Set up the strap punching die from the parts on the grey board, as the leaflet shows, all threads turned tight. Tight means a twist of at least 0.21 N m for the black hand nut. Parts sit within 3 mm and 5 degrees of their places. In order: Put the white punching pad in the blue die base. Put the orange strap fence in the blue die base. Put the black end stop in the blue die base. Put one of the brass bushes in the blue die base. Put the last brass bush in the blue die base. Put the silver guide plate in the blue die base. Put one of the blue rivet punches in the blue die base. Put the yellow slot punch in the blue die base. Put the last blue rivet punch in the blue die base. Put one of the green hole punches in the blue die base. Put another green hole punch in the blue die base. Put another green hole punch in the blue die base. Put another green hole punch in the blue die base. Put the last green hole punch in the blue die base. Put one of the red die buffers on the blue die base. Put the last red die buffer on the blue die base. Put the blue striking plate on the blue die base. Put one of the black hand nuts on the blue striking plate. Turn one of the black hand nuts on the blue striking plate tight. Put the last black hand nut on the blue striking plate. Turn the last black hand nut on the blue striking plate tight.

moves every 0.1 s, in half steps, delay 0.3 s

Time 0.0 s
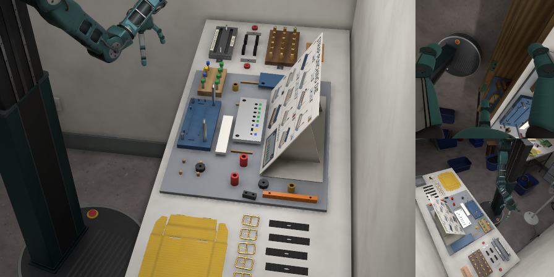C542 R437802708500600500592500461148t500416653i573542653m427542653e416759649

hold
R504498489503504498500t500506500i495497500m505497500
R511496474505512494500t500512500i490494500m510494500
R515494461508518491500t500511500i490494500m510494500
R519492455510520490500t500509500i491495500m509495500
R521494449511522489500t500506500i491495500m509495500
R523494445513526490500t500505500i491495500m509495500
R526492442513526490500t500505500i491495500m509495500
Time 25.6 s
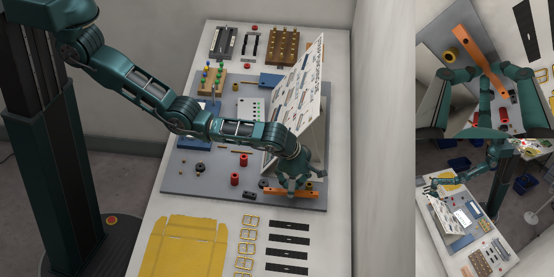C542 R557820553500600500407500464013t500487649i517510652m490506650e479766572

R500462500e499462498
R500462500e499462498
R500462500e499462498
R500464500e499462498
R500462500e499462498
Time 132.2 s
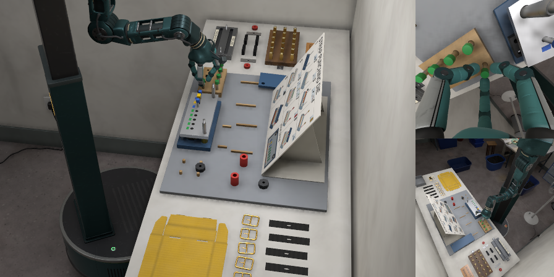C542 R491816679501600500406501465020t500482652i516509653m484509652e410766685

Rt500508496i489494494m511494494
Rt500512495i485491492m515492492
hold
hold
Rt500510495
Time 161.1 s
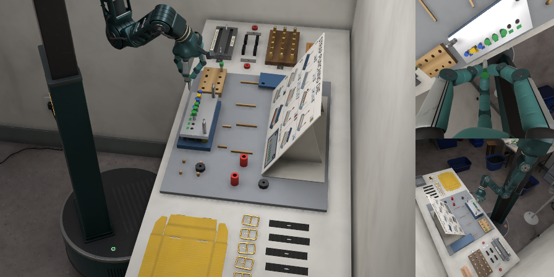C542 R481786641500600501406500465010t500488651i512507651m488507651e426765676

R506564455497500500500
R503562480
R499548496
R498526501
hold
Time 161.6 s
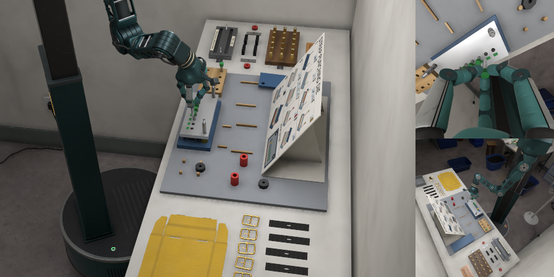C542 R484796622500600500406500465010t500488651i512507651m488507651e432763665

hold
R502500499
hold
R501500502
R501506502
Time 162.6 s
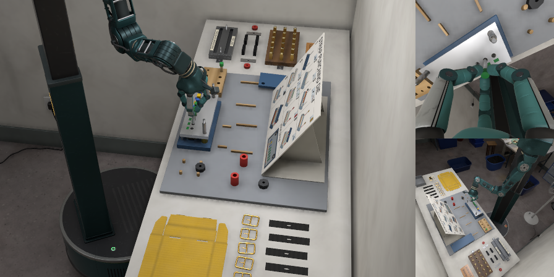C542 R484803622499600500407499464010t500488651i512507651m488507651e431764667

R500518500
R500516500
hold
R500502500
R500500500
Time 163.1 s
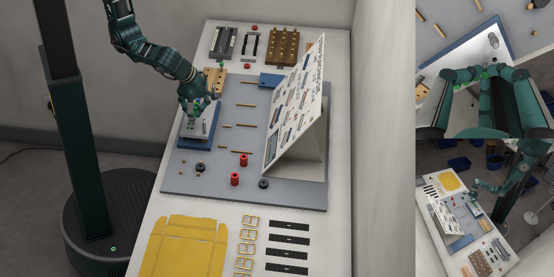C542 R484808622499600500407499464010t500488651i512507651m488507651e431764668

hold
Rt500507497i490495495m510495495
Rt500502499i497498499m503498499
Rt500499500i501500500m499500500
Rt500499500i501501500m499501500
Rt500498500i501501500m499501500
Rt500498500i502501500m498501500
hold
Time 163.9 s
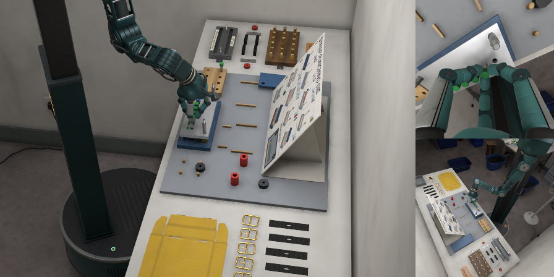C542 R484809622499600500407499464012t500487652i512507652m487507652e430764668

Rt500497500
Rt500497500i502501500m499501500
Rt500497500m499501500
Rm498501501
Ri501501501
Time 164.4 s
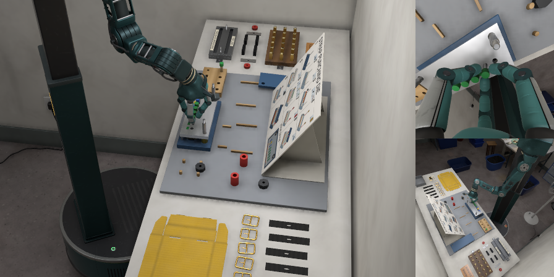C542 R484809622499600500407500464017t500484652i515508652m485509652e430764668

hold
hold
R501472502
R504444505t500499501
R516432521
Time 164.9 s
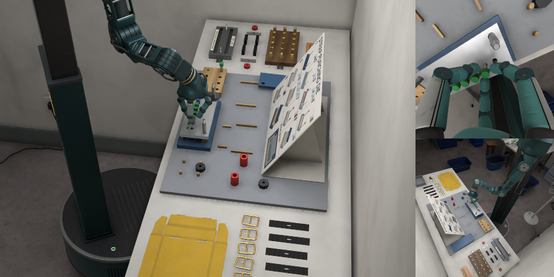C542 R484809622499600500407499464022t500481652i517510653m483510653e430764668

R532438541500498500500
R548462559500496500500
R559486573501494502500
R562498581501494502500
R562500584500494500500
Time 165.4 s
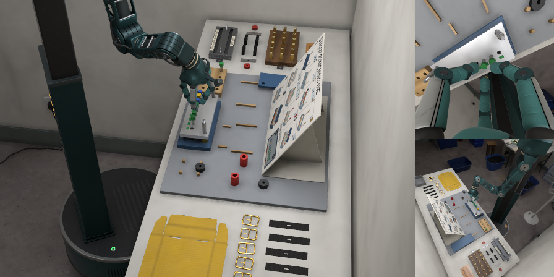C542 R488796626500600500407500463023t500480653i517510653m483510653e433763667

R554502587500494497500
R547506590502496499500
R536508593502496499500
R527510598502494499500
R517512601502494499500
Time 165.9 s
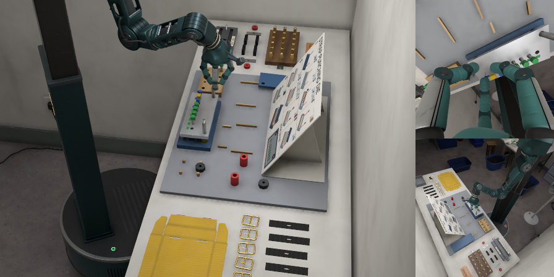C542 R504794648499600499409499458023t500480653i517510653m483510653e437763673

R507514601500494497500
R498516600500494497500
R491518600500494500500
R489518597
R488516593502496499500
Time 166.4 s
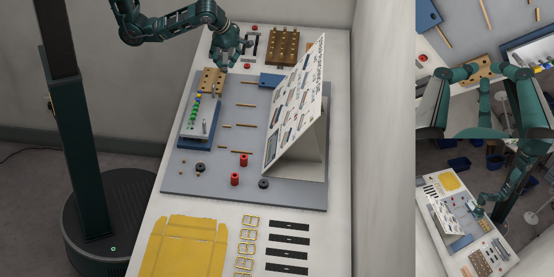C542 R511797675499600500411499454023t500480653i517510653m483510653e435764680

R492514574502496499500
R495510552503496500500
R497504525
hold
hold
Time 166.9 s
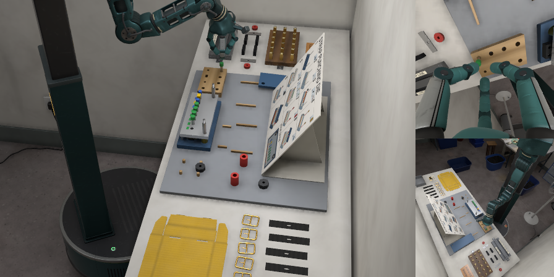C542 R508802700500600499413499450023t500480653i517510653m483510653e431765685

hold
R500500500
R500508500
R500524500499500498500
R500540500
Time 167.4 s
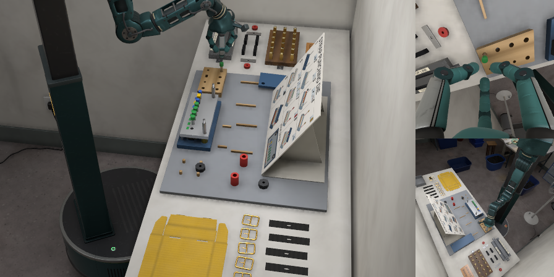C542 R508802704500600500414500449023t500480653i517510653m483510653e431765685

R500552500
R500550500
R500538500
R500522500
R500510500
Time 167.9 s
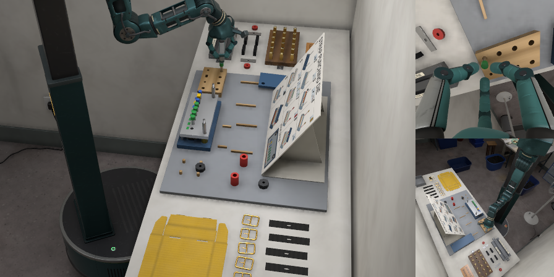C542 R508810704500600500414500449023t500480653i517510653m483510653e429766685

hold
hold
Rt500506500i495497500m505497500
hold
Rt500506500i495497500
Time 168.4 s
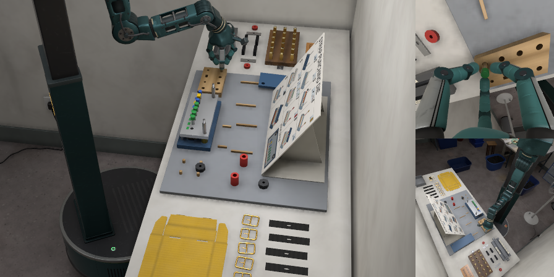C542 R508816704500600500414500449023t500480653i517510653m483510653e428766685

Rt500504498i495497498m504498498
Rt500507497i492495496m508495496
Ri491495495m509495495
Rt500507497i491495495m509495495
Ri491495495
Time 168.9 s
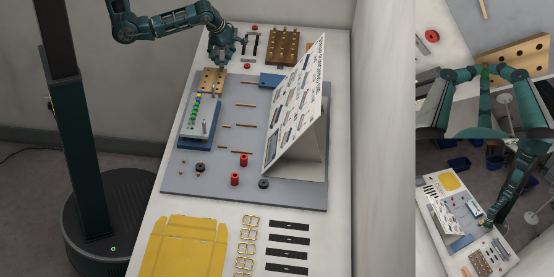C542 R508816704500600500414500449012t500486653i512507653m487507652e428766685

Rt500506497
R500484500
R500456500
R498428497
R494410492
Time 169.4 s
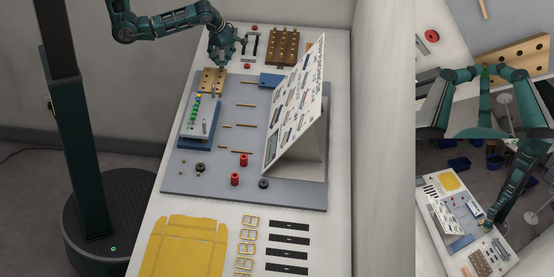C542 R508816704500600500414500449010t500487652i512507652m488507652e428766685

R482414473500502500500
R463436448500504500500
R446458430500504503500
R440472422500504503500
R440480418498506501500
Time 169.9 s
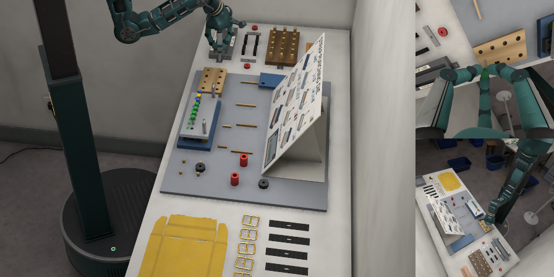C542 R505796700501600500413501450010t500487652i512507652m488507652e430765685

R441484414498506501500
R447484412498506501500
R455486408498506501500
R464490404498504501500
R473492399498504501500
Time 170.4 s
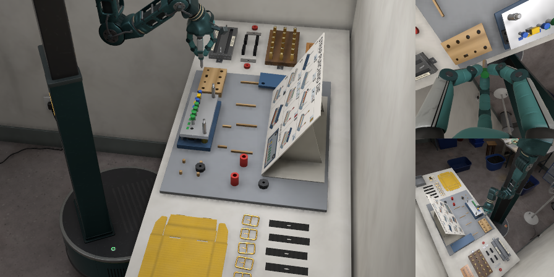C542 R489789677501600500411501454010t500487652i512507652m488507652e419766684

R482492395500506503500
R491494393501506502500
R500498394500506500500
R507500394498506501500
R509502397
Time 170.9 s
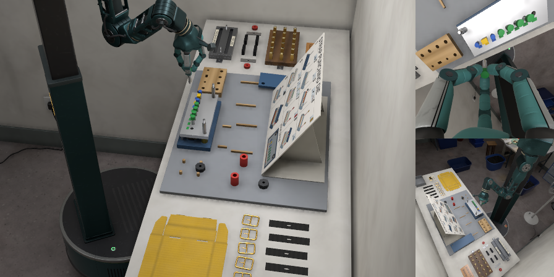C542 R481786651500600500409500459010t500487652i512507652m488507652e423766681

R509504400498504501500
R507524414497506500500t500507497i490495495
R505554438
R503566465
R501558489
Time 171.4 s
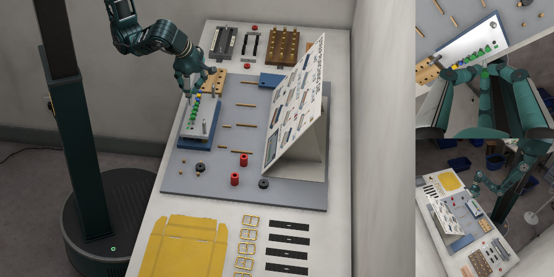C542 R483787622500600501407500463010t500487652i512507652m488507652e433763664

R500540500
hold
hold
hold
R500508503
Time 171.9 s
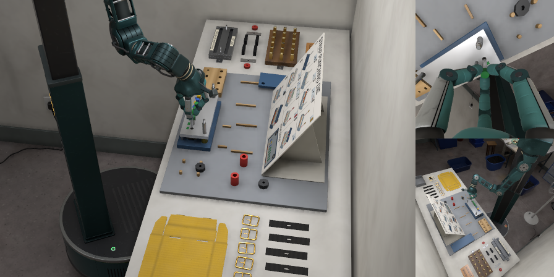C542 R483801616500600500407500464010t500487652i512507652m488507652e433762662

R499514506497502500500
R501518504t500506497i491495495m508496496
R501518502
R500518500
R499518498
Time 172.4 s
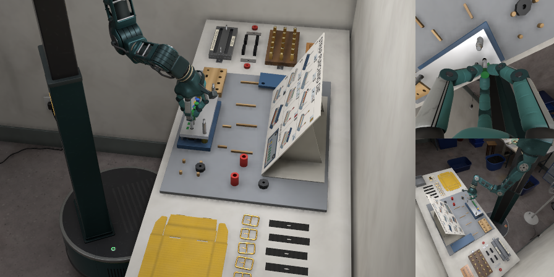C542 R483803616500600499406500465010t500487652i512507652m488507652e432763664

R499518498
R500516500
R498510501
hold
R500500500
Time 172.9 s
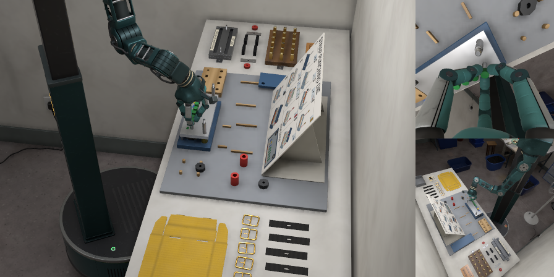C542 R483808616500600498406500465010t500487652i512507652m488507652e431763665

hold
Rt500505498i493496496m506497497
Rt500502499i497499499m502499499
Rt500499500i501500500m499500500
Rt500499500i501501500m499501500
Rt500498500i502501500m499501500
Rt500498500i502501500m498501500
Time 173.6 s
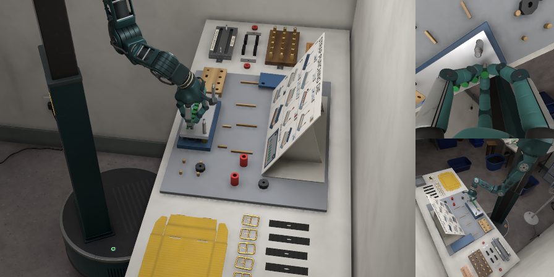C542 R483809616500600498406500465011t500486652i512507653m488507652e431763665

Rt500496500i503502500m497502500
hold
Rt500497500
hold
hold
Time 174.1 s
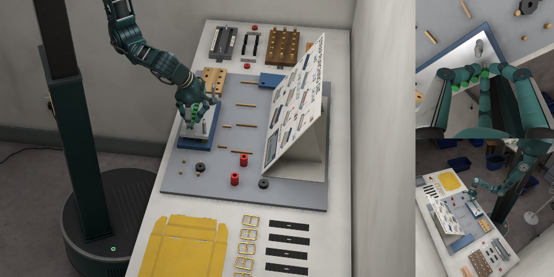C542 R483809616500600498406500465019t500482653i515509653m485509652e431763665

hold
R502476499t500495500i505503500m495503500
R507452492501504502500
R519444475501514502500
R528448458503524500500
R535462450503528500500
R537476449502528499500
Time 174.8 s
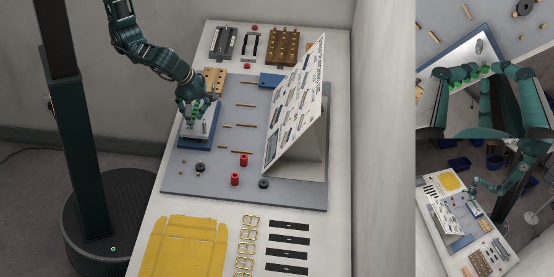C542 R484804615500600498406500466029t500477653i519511653m481511652e432763664

R530484460500522500500
R518490474500514500500
R509494488
R503498498499502498500
hold
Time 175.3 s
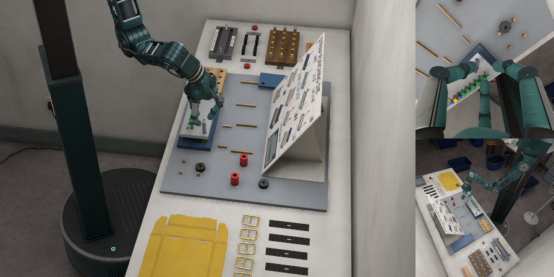C542 R492794603499600501401500489033t500476653i521512653m479512652e440758653

hold
hold
R500498500
Re502508496
Re504516495
Re505522494
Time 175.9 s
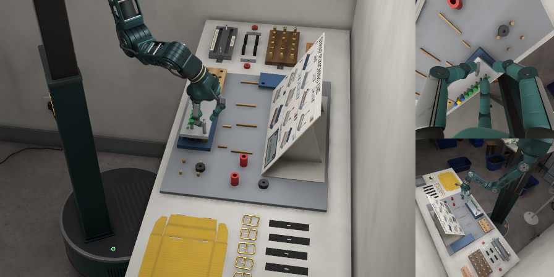C542 R493794602500600500400500492033t500476653i521512653m479512652e440757652

R500498500e506524491
Re507528490
Re509530488
Re509530486
Re511530484
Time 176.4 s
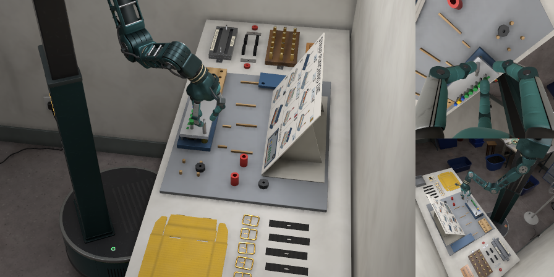C542 R493794602500600500400500492033t500476653i521512653m479512652e441762651

Re511530484
Re511528484
R500500500e511524484
Re510522487
Re509518488
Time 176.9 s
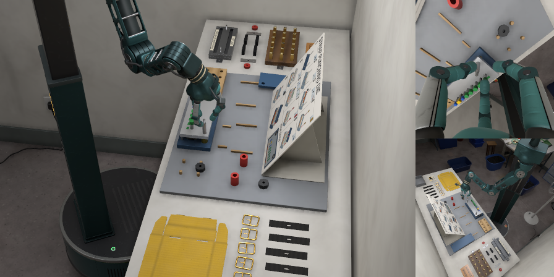C542 R493794602500600500400500492033t500476653i521512653m479512652e444770647

R500502500
Re504508495
hold
hold
hold
